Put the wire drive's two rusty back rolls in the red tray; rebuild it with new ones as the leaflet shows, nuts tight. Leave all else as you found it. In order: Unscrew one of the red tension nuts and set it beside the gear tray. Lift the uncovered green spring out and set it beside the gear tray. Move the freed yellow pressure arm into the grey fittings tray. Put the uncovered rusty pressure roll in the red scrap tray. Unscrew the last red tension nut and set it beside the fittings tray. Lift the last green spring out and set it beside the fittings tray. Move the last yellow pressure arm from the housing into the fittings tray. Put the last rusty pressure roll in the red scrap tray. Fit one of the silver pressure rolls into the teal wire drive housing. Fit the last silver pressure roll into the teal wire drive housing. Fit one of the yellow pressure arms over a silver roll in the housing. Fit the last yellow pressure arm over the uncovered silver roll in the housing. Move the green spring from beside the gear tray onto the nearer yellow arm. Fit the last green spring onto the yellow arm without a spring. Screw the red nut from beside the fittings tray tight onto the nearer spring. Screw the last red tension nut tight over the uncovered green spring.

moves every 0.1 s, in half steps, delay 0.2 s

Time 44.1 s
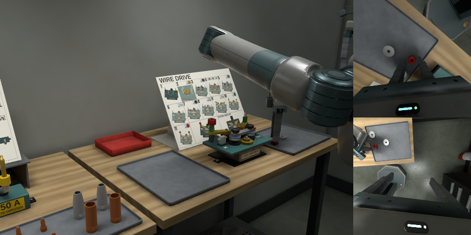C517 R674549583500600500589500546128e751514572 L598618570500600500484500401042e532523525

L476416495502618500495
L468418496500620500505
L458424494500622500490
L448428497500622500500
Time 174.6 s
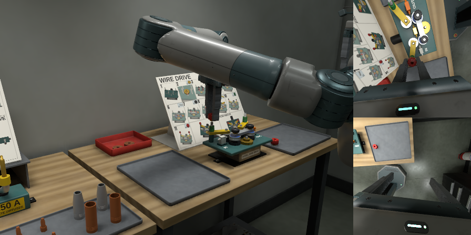C517 R674549583500600500589500546128e751514572 L532590540500600500547500412030e487516468

hold
L502500498
L502502498
L502508498e502498504
L502514498
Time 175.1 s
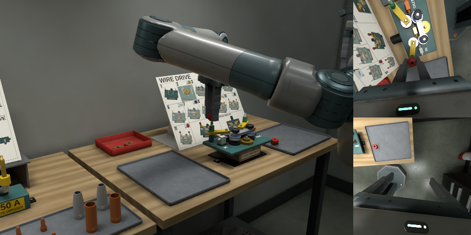C517 R674549583500600500589500546128e751514572 L531590540500600500547500412030e487516468

L502518498
L500520498
hold
L502508498
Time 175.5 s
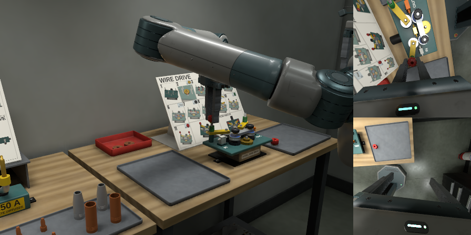C517 R674549583500600500589500546128e751514572 L532592540500600500547500412030e487516468

hold
hold
L502506498500542500500
L502506498500586500500
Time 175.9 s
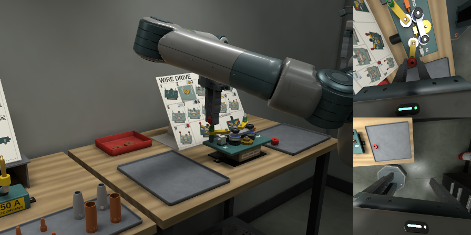C517 R674549582500600500589500546128e751514572 L532593540500600500547500412030e487516468

L502506498500622498500
L502506498500636498500e494520502
L502506498500640498500
L502506498500640500500
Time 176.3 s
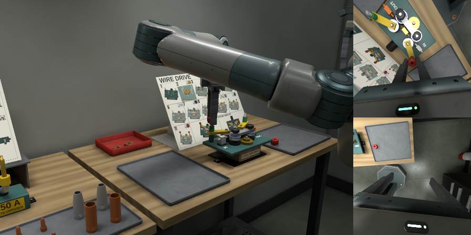C517 R674549583500600500589500546128e751514572 L532593540500600500503500400030e486518469

L502506498500640500500
L502506498500642498500e496520502
L502506498500642498500
L502506498500642500500
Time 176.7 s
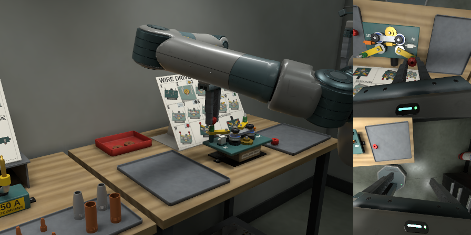C517 R674549583500600500589500546128e751514572 L532594540500600500425500434030e486522469

L500506496500640500500
L500506496500640500500e498518504
L500506498500640500500
L500506498500642500500
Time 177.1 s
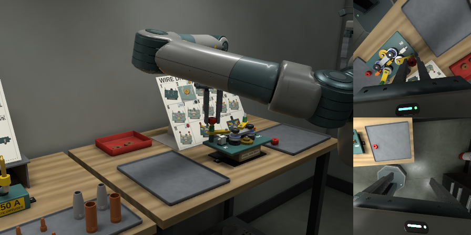C517 R674549583500600500589500546128e751514572 L532594540500600500400500498030e485524469

L500506498500642500500e498514504
L500504498500642500500
L500504498500642500500
L500504498500640500500
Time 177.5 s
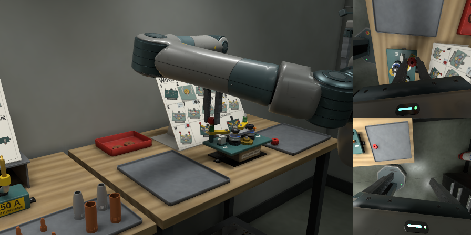C517 R674549583500600500589500546128e751514572 L532594540500600500428500570030e485526469

L500504498500640500500e498516504
L500504498500640500500
L500504498500642500500
L500504498500642500500
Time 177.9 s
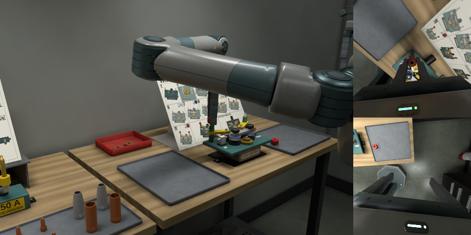C517 R674549583500600500589500546128e751514572 L532594540500600500499500600030e484528469

L500504498500642500500e500514506
L500504498500640500500
L500504498500640500500
L500504498500642500500e500510504
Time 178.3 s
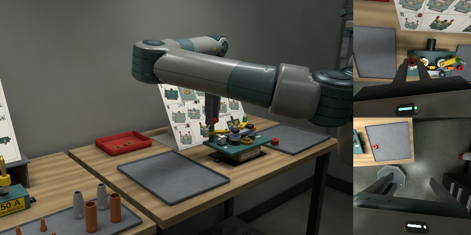C517 R674549583500600500589500546128e751514572 L532594540500600500571500570030e484530470

L500504498500642500500
L500504498500636500500
L500504498500608500500
L500504498500574500514
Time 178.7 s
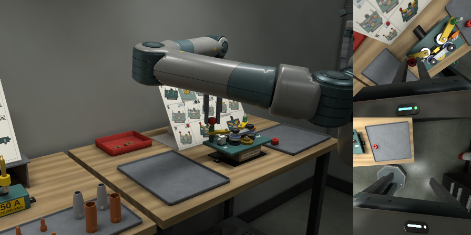C517 R674549583500600500589500546128e751514572 L532594540500600500600500499030e484532470

L500504498500542500511
hold
hold
L502496498502494500500
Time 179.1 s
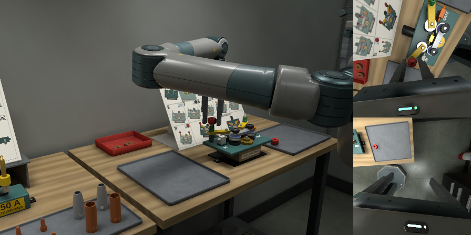C517 R674549583500600500589500546128e751514572 L532595540500600499591500458041e484534470

L502498498502454500500
L500498498500408500500e502490502
L500498498500376500500
L500498498500360500500
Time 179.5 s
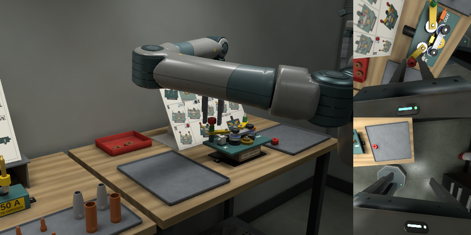C517 R674549583500600500589500546128e751514572 L532594540500600500595500469041e484534470

L500500498500356500500e502490502
L500500498500354500500
L500498498500352500500e502484500
L502498498500352500500
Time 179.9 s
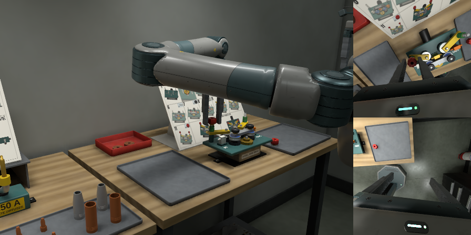C517 R674549583500600500589500546128e751514572 L532595540500600500589500545041e484532470

L502498498500352500500
L500498496500354500500e502488500
L500498496500354500500
L500498498502354500500
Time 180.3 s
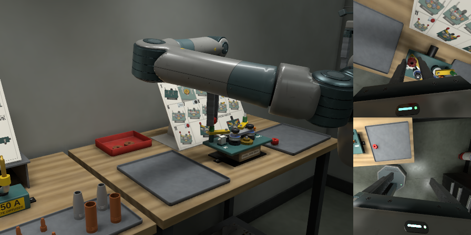C517 R674549583500600500589500546128e751514572 L532594540500600500526501597041e484530470

L500498498502352500500e502490500
L500500498500352500500
L500498498500352500500e504482502
L500498498500354500500
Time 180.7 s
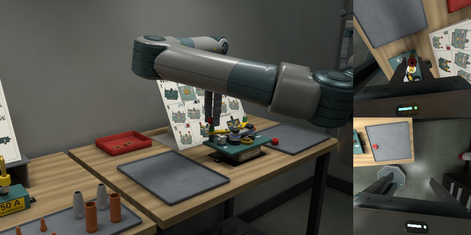C517 R674549583500600500589500546128e751514572 L532594540500600500446500584041e485528469

L500498498500354500500
L502498498500354500500e502488500
L500498498500354500500
L500498498500354500500e504482500
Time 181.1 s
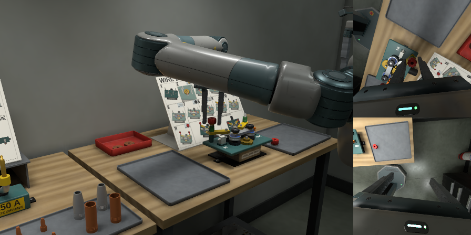C517 R674549583500600500589500546128e751514572 L532594540500600500401500517041e485525469

L500498498500352500500
L500498498500352502500
L502498498500352502500
L502500498500354500500e504484502
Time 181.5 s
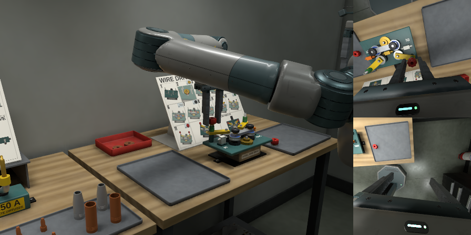C517 R674549583500600500589500546128e751514572 L532594540500600500422500438041e485522469

L500500498500354500500
L500498498500354500500
L500498496500352500500e506480502
L500498498500360500500
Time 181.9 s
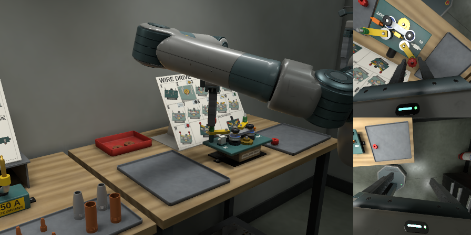C517 R674549583500600500589500546128e751514572 L532594540500600500493500400041e486520468

L500498498500400500500
L500498498500444500500
hold
hold
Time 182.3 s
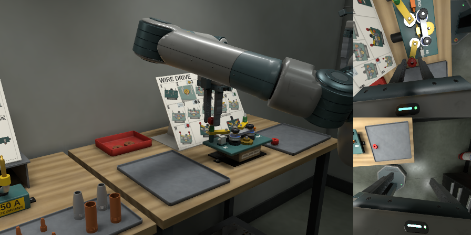C517 R674549583500600500589500546128e751514572 L532594540500600500560500420041e487517468

hold
hold
L500496498
L500496498500500500460
hold
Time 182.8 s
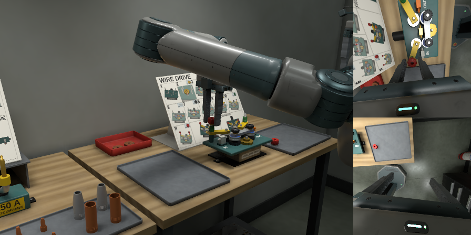C517 R674549583500600500589500546128e751514572 L532594540500600500564500423041e487517468

hold
hold
L500496498500508500500
L500496498500546500500
L500496498500590500500e498510504
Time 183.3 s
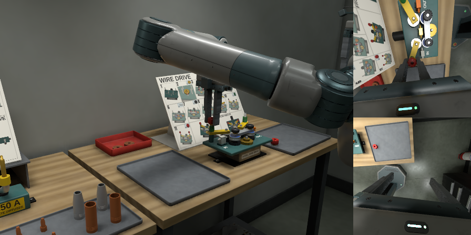C517 R674549583500600500589500546128e751514572 L532594540500600500564500423030e487517468

L500496498500622500500
L500496498500638500500
L500496498500642500500e496516502
L500496498500644500500
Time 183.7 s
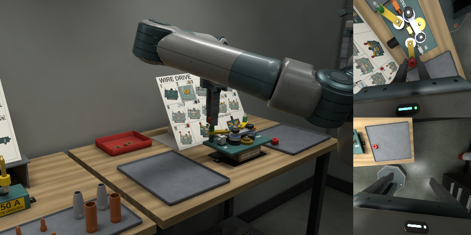C517 R674549583500600500589500546128e751514572 L532594540500600500520500402030e486518468

L500496498500644500500
L500496498500644500500
L500496498500644500500e498514504
L500496498500644500500
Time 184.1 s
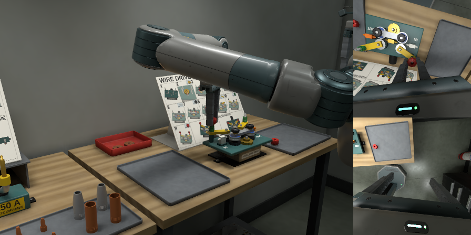C517 R674549583500600500589500546128e751514572 L532594540500600500442500418030e486521469

L500496498500644500500
L500496498500646500500e498514504
L500496498500646500500
L500496498500644500500
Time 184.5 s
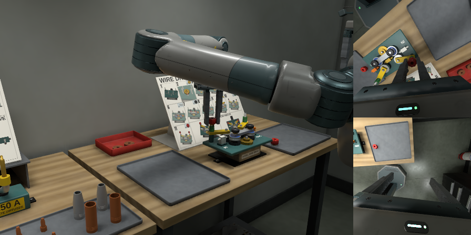C517 R674549583500600500589500546128e751514572 L532594540500600500401500486030e485524469

L500496498500644500500e498514504
L500496498500644500500
L500496498500644500500
L500494498500644500500e498512502
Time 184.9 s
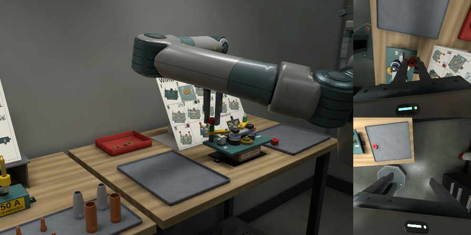C517 R674549583500600500589500546128e751514572 L532594540500600500422500563030e485526469

L500494498500646500500
L500494498500646500500
L500494498500644500500e500510504
L500494498500644500500
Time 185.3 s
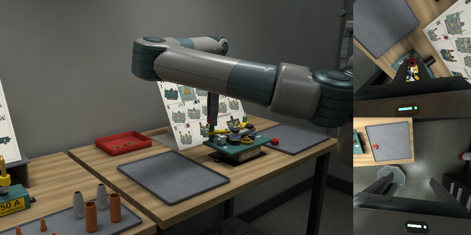C517 R674549583500600500589500546128e751514572 L532594540500600500494500600030e484528469

L500494498500644500500
L500494498500644500500e500512506
L500494498500644500500
L500494498500646500500e500506504
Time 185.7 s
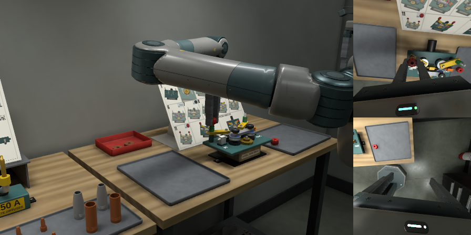C517 R674549583500600500589500546128e751514572 L532594540500600500569500573030e484531469

L500494498500646500500
L500494498500640500500
L500494498500610500500
L500494498500574500515
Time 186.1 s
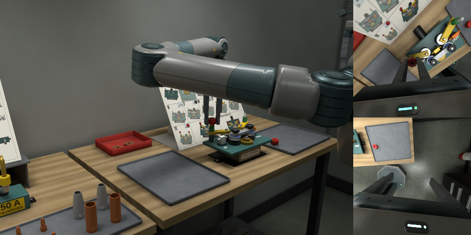C517 R674549583500600500589500546128e751514572 L532595540500600500600500499030e484532470

L500494498500540500511
hold
hold
L502500496500494500500
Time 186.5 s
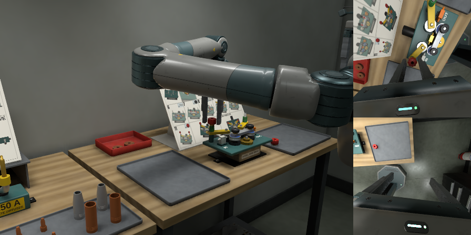C517 R674549583500600500589500546128e751514572 L532594540500600500591500458041e484534470

L500500496500454500500e502492502
L500500496500410500500
L500498498500376500500
L500498498500360500500e502486500
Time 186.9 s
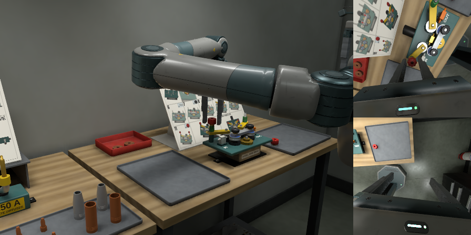C517 R674549583500600500589500546128e751514572 L532594540500600500595500469041e484534470

L500498498500354500500
L500498498500354500500
L502498498500354500500
L502498498500354500500e502488502
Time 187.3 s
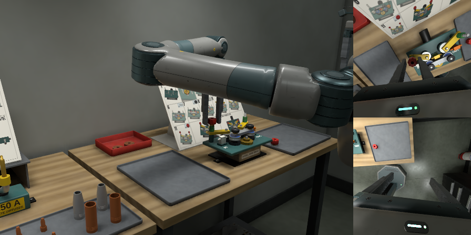C517 R674549583500600500589500546128e751514572 L531594540500600500589500545041e484532469

L502498498500352500500
L500498498500352500500
L500498498500352500500e502486500
L500498498500354500500
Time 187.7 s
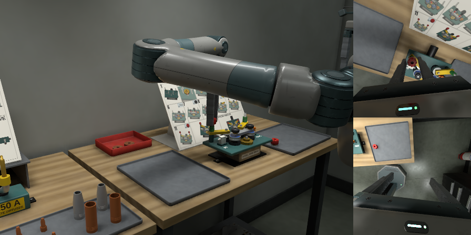C517 R674549583500600500589500546128e751514572 L532594540500600500526500596041e484530469

L500498498500354500500
L500498498500354500500e502486500
L500498498500352500500
L500498498500352500500
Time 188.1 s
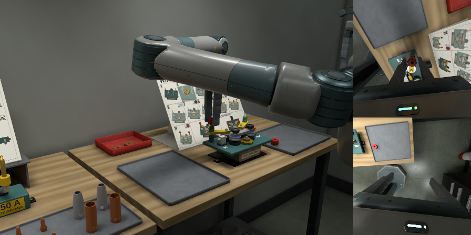C517 R674549583500600500589500546128e751514572 L532594540500600500446500584041e485527469

L502498498500352500500e504484502
L502498498500354500500
L502498498500354500500
L500498496500354500500
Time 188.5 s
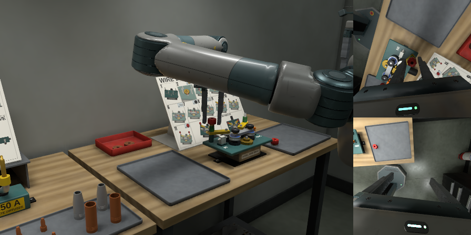C517 R674549583500600500589500546128e751514572 L532594540500600500400500506041e485524469

L500498498500354500500e504484500
L500498498500352502500
L500498498500352502500
L500498498500352502500e504482502
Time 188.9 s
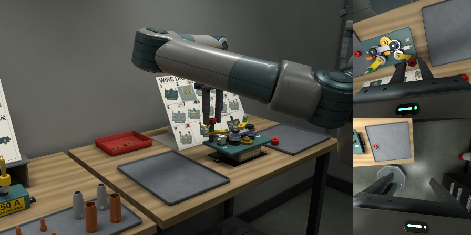C517 R674549583500600500589500546128e751514572 L532594540501600500421500438041e485523469

L500498498500354500500
L500498498500354500500
L500500496500354500500e506480502
L500498498500360500500
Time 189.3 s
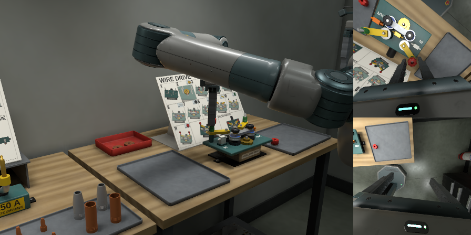C517 R674549583500600500589500546128e751514572 L532594540500600500493500400041e486520469

L500498498500400500500
L500498498500444500500
hold
hold
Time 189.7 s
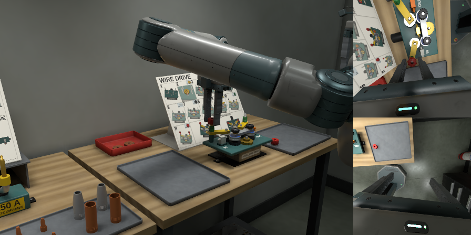C517 R674549583500600500589500546128e751514572 L532594540500600500560500420041e487517468

hold
hold
L502498498500500500460
hold
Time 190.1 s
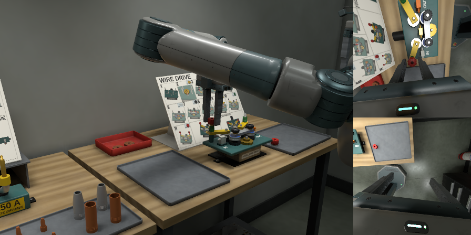C517 R674549583500600500589500546128e751514572 L532594540500600500564500423041e487516468

hold
hold
L500498498500524500500
L500498498500568500500
L500498498500608500500e496514502
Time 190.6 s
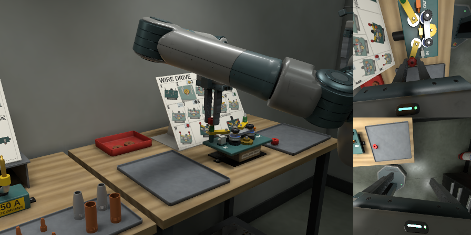C517 R674549583500600500589500546128e751514572 L532594540500600500564500423030e487516468

L500498498500632500500
L500498498500640500500
L500498498500644500500e496518502
L500498498500644500500
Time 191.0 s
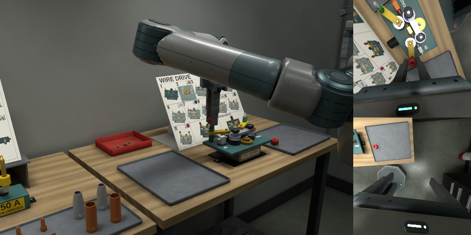C517 R674549583500600500589500546128e751514572 L532594540500600500520500402030e486518469

L500498498500644500500
L500498498500644500500e496516502
L500498498500644500500
L500498498500646500500
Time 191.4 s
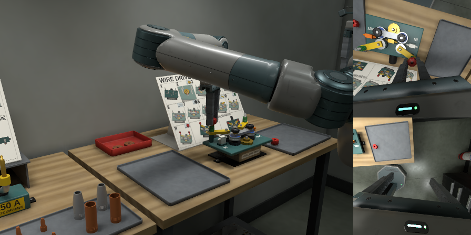C517 R674549583500600500589500546128e751514572 L532594540500600500443500418030e486521469

L500498498500646500500e498514504
L500498496500644500500
L500498496500644500500
L500498496500644500500
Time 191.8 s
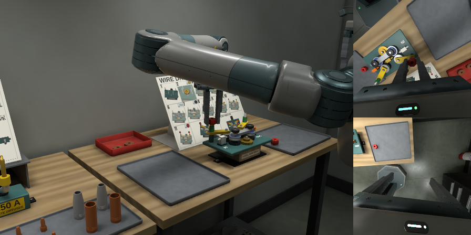C517 R674549583500600500589500546128e751514572 L532594540500600500401500487030e485524469

L500498496500644500500e498514502
L500498498500644500500
L500498498500644500500
L500496498500646500500e498510502
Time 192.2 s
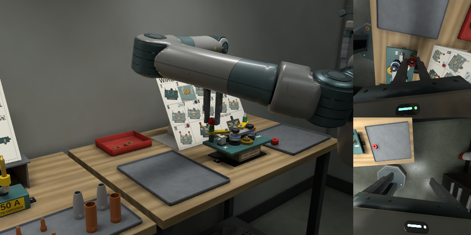C517 R674549583500600500589500546128e751514572 L532594540500600500422500563030e485527469

L500496498500646500500
L500496498500646500500
L500496498500644500500
L500496498500644500500e500512506
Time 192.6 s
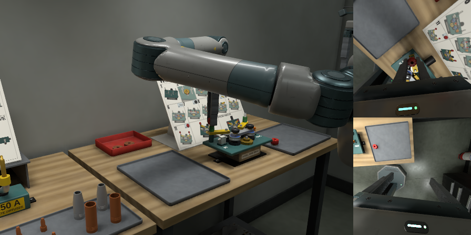C517 R674549583500600500589500546128e751514572 L532594540500600500494500600030e484528469

L500496498500644500500
L500496498500644500500
L500496498500644500500e500510504
L500496498500644500500
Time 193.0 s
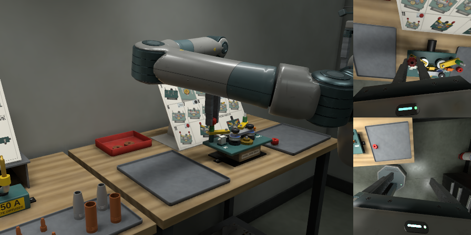C517 R674549583500600500589500546128e751514572 L532594540500600500569500573030e484531469

L500496498500644500500
L500496498500626500500
L500496498500594500500
L500496498500558500514e500500502
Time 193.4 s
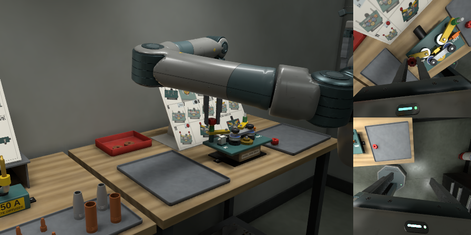C517 R674549583500600500589500546128e751514572 L532594540500600500600500500030e484533470

L500496498500528500511
hold
hold
L500498498500476500500
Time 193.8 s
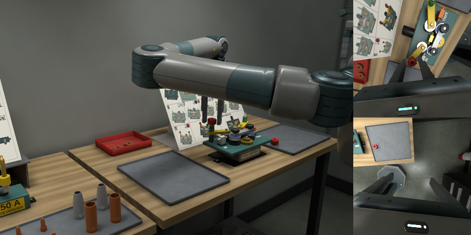C517 R674549583500600500589500546128e751514572 L532594540500600500591500458041e484533470

L500498498500432500500
L502498498500390500500
L502498498500366500500e502490502
L502498498500356500500
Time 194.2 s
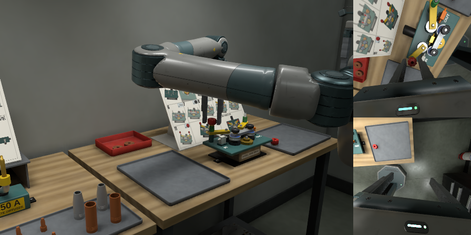C517 R674549583500600500589500546128e751514572 L531594540500600500595500469041e484533470

L500498496500354500500
L500500496500354500500e502488500
L500498498500354500500
L500498498500352500500
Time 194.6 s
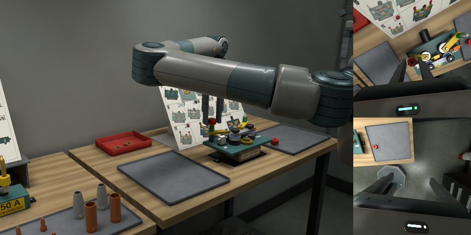C517 R674549583500600500589500546128e751514572 L532594540500600500589500545041e484532470

L500498498500352500500e502486500
L500498498500352500500
L500498498500354500500
L502498498500354500500e502486500
